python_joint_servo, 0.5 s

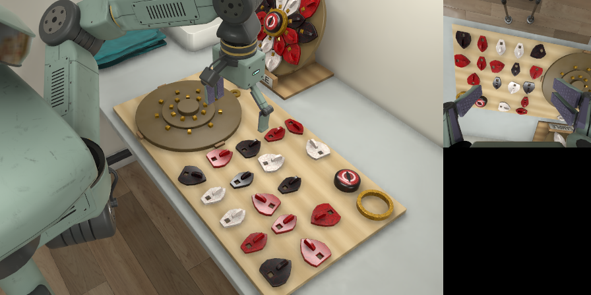R joints -60 110 58 117 56 106 112, 573 -33 224, 0 0 -100, 0 100 0, 120. Torso joints 590. Base. Camera 95 -486 787, 49 51 -71, 71 -70 -2
arm.servo_j([-1.042, 1.921, 1.016, 2.043, 0.985, 1.858, 1.953])
arm.gripper.move(0.120)
torso.move(0.590)
base.move(0.000, 0.000, 0.000)

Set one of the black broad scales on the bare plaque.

arm.servo_j([-0.894, 1.942, 1.083, 2.168, 0.986, 1.729, 1.789])
arm.gripper.move(0.066)
